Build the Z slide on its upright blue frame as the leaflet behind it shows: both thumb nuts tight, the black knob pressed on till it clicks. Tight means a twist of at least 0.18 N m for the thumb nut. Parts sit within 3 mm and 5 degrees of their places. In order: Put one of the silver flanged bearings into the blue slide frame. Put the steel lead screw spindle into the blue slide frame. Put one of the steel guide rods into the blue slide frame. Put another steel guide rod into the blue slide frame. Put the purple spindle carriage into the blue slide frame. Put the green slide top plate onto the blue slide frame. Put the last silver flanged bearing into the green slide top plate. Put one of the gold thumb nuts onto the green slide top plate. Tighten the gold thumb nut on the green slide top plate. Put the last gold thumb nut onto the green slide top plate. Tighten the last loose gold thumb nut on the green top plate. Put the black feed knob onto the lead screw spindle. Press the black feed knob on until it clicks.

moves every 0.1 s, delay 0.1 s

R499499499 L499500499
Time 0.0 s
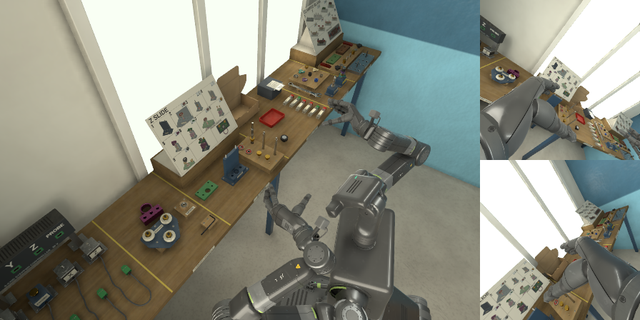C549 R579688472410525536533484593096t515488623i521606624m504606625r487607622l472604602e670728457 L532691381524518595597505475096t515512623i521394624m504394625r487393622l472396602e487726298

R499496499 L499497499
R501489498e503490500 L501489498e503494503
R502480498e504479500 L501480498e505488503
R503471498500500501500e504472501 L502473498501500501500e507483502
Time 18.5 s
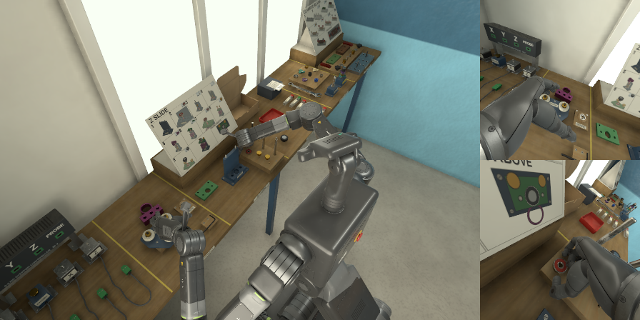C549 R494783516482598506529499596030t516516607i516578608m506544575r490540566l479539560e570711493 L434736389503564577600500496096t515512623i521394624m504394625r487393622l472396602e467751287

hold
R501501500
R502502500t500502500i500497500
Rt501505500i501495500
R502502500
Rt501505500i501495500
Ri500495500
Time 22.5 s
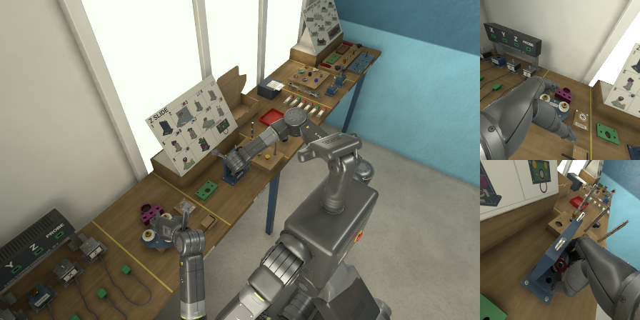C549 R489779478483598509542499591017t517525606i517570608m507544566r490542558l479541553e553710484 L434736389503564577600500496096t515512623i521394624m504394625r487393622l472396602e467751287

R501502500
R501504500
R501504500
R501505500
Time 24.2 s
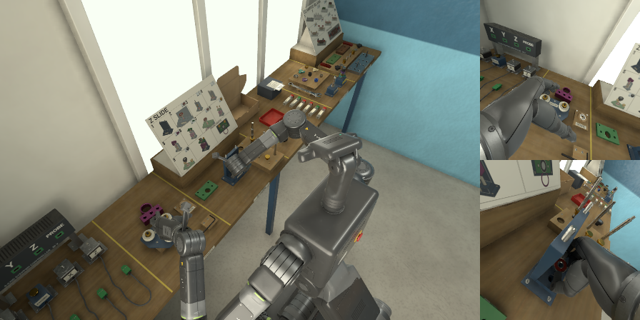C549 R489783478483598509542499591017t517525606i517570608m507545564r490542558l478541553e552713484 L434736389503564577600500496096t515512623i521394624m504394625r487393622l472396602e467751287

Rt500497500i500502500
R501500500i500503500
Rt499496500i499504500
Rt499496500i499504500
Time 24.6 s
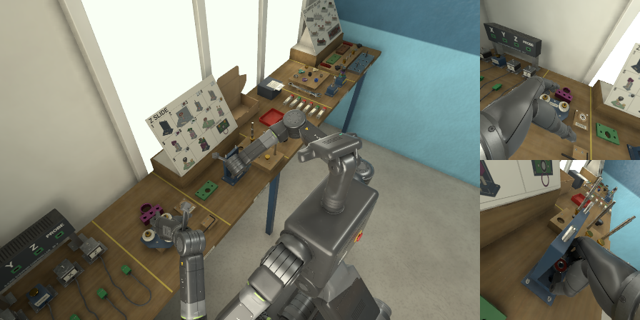C549 R489783478483598509542499591022t517522606i517573608m507544566r491541559l478540554e552713483 L434736389503564577600500496096t515512623i521394624m504394625r487393622l472396602e467751287

hold
Rt500498500i500502500
R501498500t500498500
R502489500t499499501i500499500m499500508r499499507l501499506
R505478500t499502500i500496499m499500507r499499506l501499505
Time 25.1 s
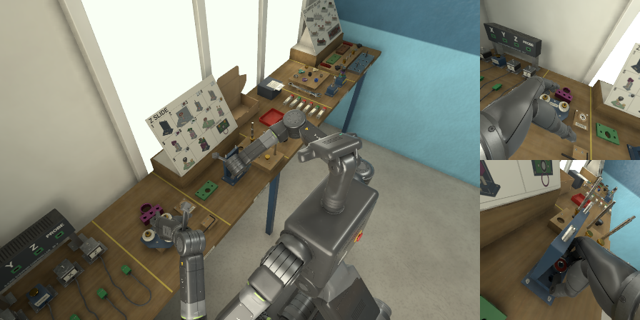C549 R489783478483598509542499591026t517519606i516576607m507544567r491541559l478540554e552712484 L434736389503564577600500496096t515512623i521394624m504394625r487393622l472396602e467751287

R518469499t500505500i501494499m500500502r500500502l501500501e513473506
R531468498t501500500i500501500m500500502r500500502l500500502e522464509
R534474498i500503501m500500502e522464507
R529482498t500498500l500500502e518472504 Le500500500
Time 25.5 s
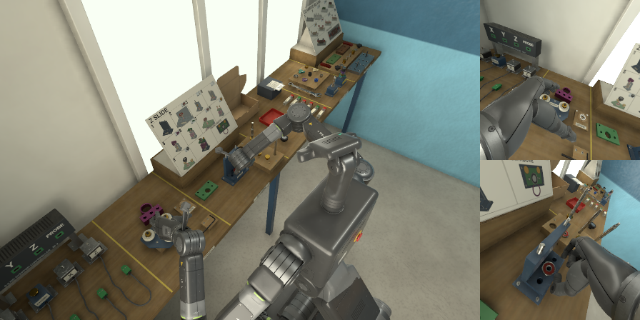C549 R496772477483598509542499591022t517521606i517573607m506543573r490540564l479539558e560700487 L434736389503564577600500496096t515512623i521394624m504394625r487393622l472396602e467751287

R517490499e511483502
R507496500
hold
hold
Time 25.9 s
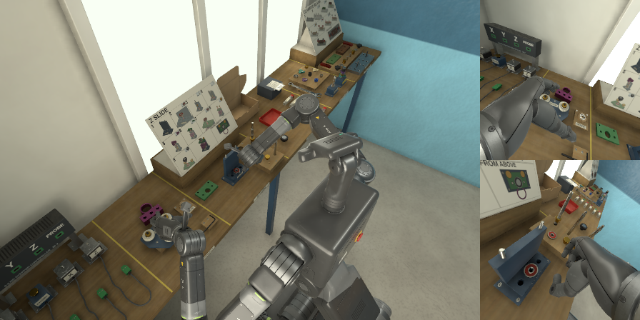C549 R502768477483598509542499591025t516520606i517575608m506543574r490540566l478539559e562696487 L434736389503564577600500496096t515512623i521394624m504394625r487393622l472396602e467751287

hold
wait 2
Rt501498504i499503505
Rt503490513i498512514
Rt500480517i498525515
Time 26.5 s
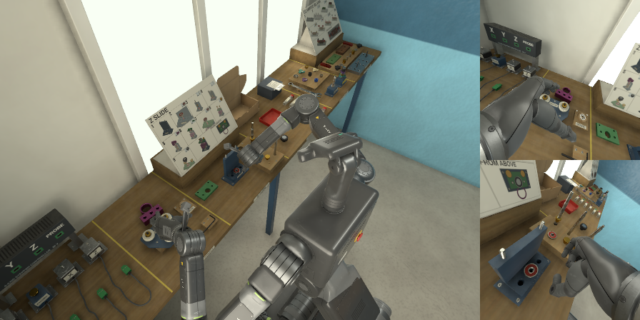C549 R502769477483598509542499591026t517519607i516576609m506543574r490540566l478539559e562696487 L434736389503564577600500496096t515512623i521394624m504394625r487393622l472396602e467751287

Rt496474512i500527509
Rt498479504i501516502
hold
Rt500495499
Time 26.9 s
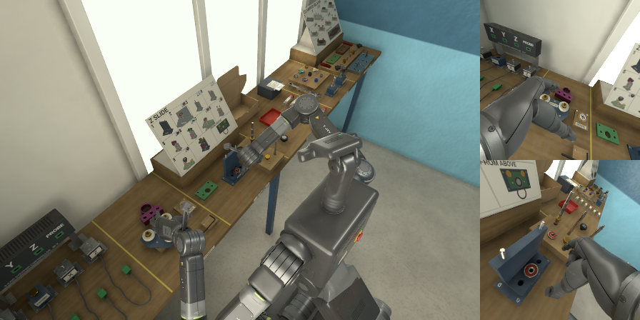C549 R502769477483598509542499591069t515491624i515606624m506543574r490540566l478539559e562696487 L434736389503564577600500496096t515512623i521394624m504394625r487393622l472396602e467751287

hold
hold
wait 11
R505495507500497503500t500508502i500492502
R509490514500493505500t500513502i500486502
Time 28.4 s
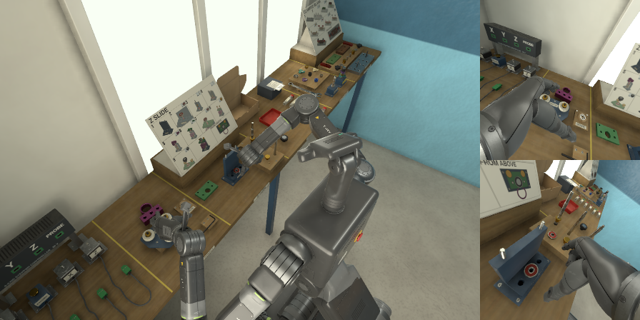C549 R502769477483598509542499591072t515488623i515605624m506543574r490540566l478539559e562696487 L434736389503564577600500496096t515512623i521394624m504394625r487393622l472396602e467751287

R515485522499488508500t500516501i500484501
R518482527499485510500t500511500i500488500
R519481529499484511500t500509500i500490500
R518480530499484511500t500511500i500488500
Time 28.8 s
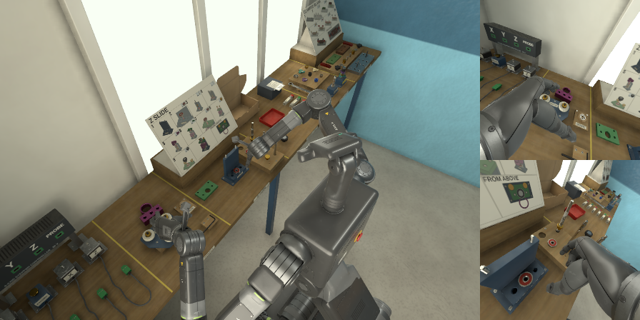C549 R507763486471596504526504596045t515505625i515587626m506543574r490540566l478539559e584694494 L434736389503564577600500496096t515512623i521394624m504394625r487393622l472396602e467751287

R518480530499484511500t500512500i500489500
R518480530499484511500t500510500i500489500
R518480530499483511500t500509500i500495500
R517480530499483511500t500509500i500494500
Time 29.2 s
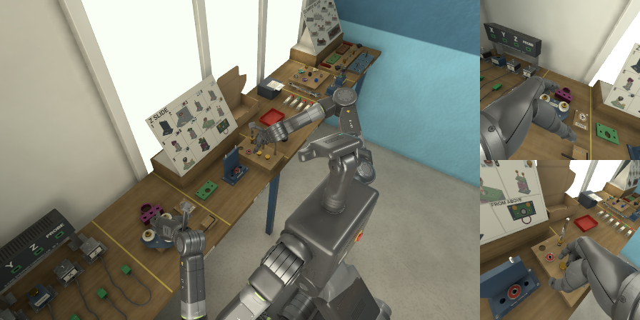C549 R513755498457590494503508600026t515518625i515573626m506543574r490540566l478539559e611698495 L434736389503564577600500496096t515512623i521394624m504394625r487393622l472396602e467751287

R517481530498484510500t500501499i500495499
R517481530498484510500t500505498i500489498m500500498r500500498l501500498
R517481530499484511500t500501500i500499500m500501500r500500501l501500500
R516481530499484511500t500505500i500498500m500500499r500501500
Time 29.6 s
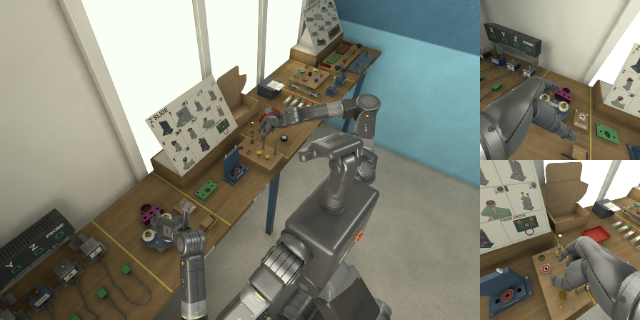C549 R518748508449584482482510598018t515523624i516567625m506543574r490540565l479539559e627702492 L434736389503564577600500496096t515512623i521394624m504394625r487393622l472396602e467751287

R515484529499484511500t500499501i499503501m500500501r500500501l500500501
R513487527499483511500t500501500i500499500
R510491524499483511500i500502500
R506496522499484511500i500501500
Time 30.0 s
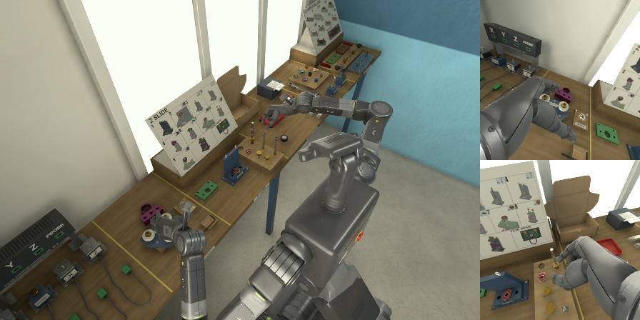C549 R524741519442575468459507591015t515525624i515567625m506543574r490540566l479539559e637707488 L434736389503564577600500496096t515512623i521394624m504394625r487393622l472396602e467751287

R501510525500487509500
R496523529500490507500
R493529523500493505500
R491527513500495503500e484505508
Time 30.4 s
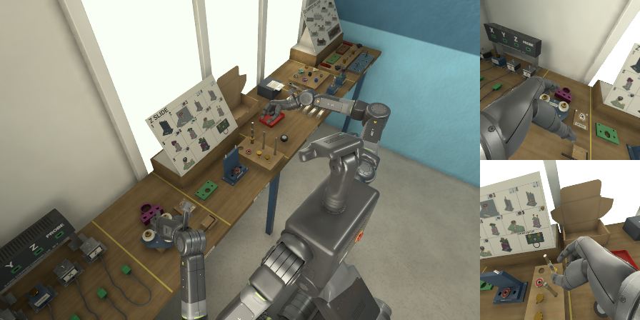C549 R525744529440567456443502582015t515525624i515568625m506543574r490540566l479539559e635710490 L434736389503564577600500496096t515512623i521394624m504394625r487393622l472396602e467751287

R491524506500496502500
R491522504500497502500e488515505
R488525502500497502500e487525505
R485528498e487530504
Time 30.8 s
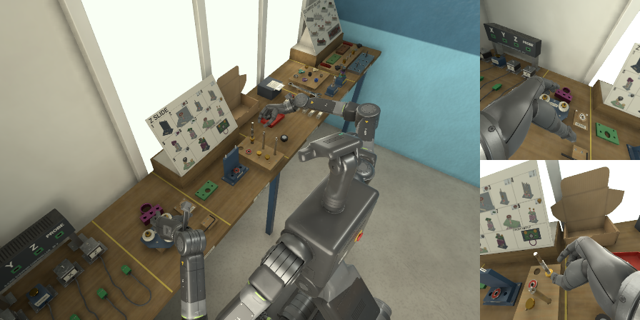C549 R521754533441565452438500578015t515526624i515568625m506543574r490540566l479539559e629714493 L434736389503564577600500496096t515512623i521394624m504394625r487393622l472396602e467751287

R484524494500499501500e490523502
R486517491e493514501
R491509493
hold
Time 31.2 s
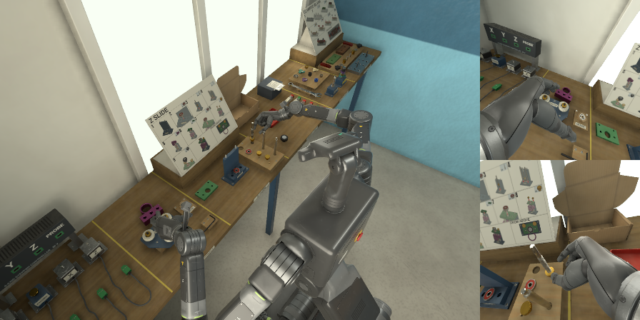C549 R516764531441564451436499577015t515526624i515568625m506543574r490540566l479539559e624723494 L434736389503564576600500496096t515512623i521394624m504394625r487393622l472396602e467751287

hold
R500499499
hold
R499499499t500503500i500497500
R497499498t500504499i500496499
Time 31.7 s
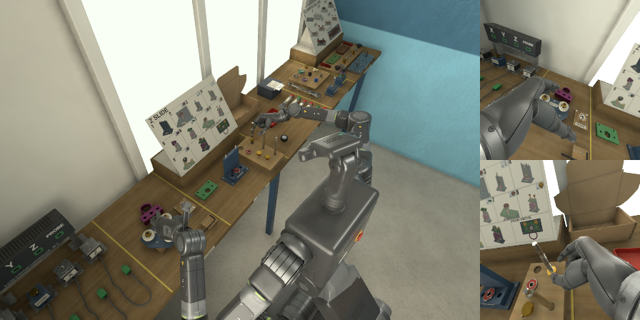C549 R515765530440564451436499577015t515526624i515568625m506543574r490540566l479539559e624724494 L434736389503564577600500496096t515512623i521394624m504394625r487393622l472396602e467751287

R494500495t500499500i499500500
R492501493t500501500i500499500
R491502492t500505499i500494499m500500499r500500499l500500499
R491501493501500499500t501511498i502489497m500500497r500500497l500500497
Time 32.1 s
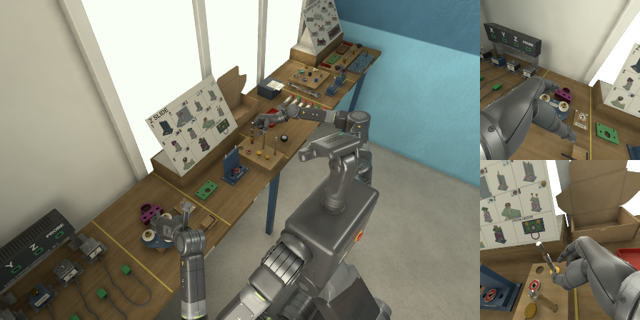C549 R512766528441564451436499577010t515529624i515564625m506543574r490540566l479539559e622724494 L434736389503564577600500496096t515512623i521394624m504394625r487393622l472396602e467751287

R493501494t500498500i500501500m500500501r500500501l500500501
Rt499496501l500500501
Rm500500502r500500502
Rt500498501i499502501
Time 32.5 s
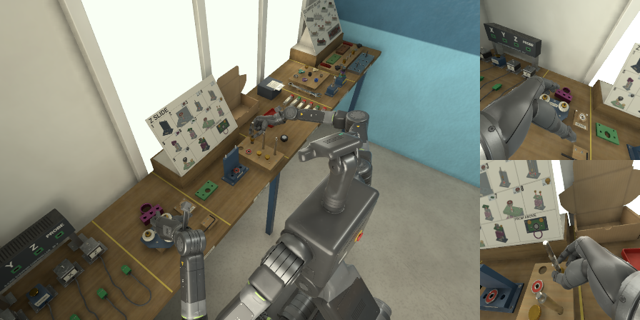C549 R510767527441565452436499577010t515529624i516564625m506543574r490540566l478539559e622723494 L434736389503564577600500496096t515512623i521394624m504394625r487393622l472396602e467751287

Rt500503501i499498501
Rt500505500i500496500
Rt500506500i500494500
Rt500506500i501494500
